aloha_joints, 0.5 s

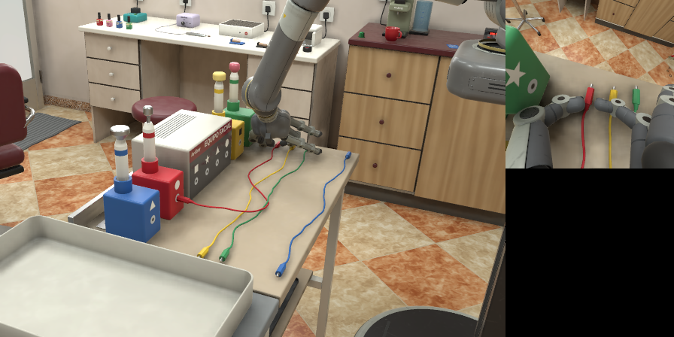R joints -19 74 -12 85 144 -47 53, 629 -83 13, 5 -65 -76, -97 -22 13, 14, tips 0 -20 158, 30 122 159, 0 18 160, -30 125 157. Torso joints 915. Camera 77 1376 651, 36 -83 -42, -91 -42 5
[-0.326, 1.295, -0.203, 1.482, 2.520, -0.818, 0.932, 0.09, 0.000, -0.020, 0.158, 0.030, 0.122, 0.159, 0.000, 0.018, 0.160, -0.030, 0.125, 0.157, 0.915]

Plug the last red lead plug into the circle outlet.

[-0.324, 1.310, -0.202, 1.470, 2.517, -0.814, 0.936, 0.00, 0.000, -0.016, 0.157, 0.030, 0.124, 0.157, 0.000, 0.008, 0.157, -0.030, 0.124, 0.157, 0.915]
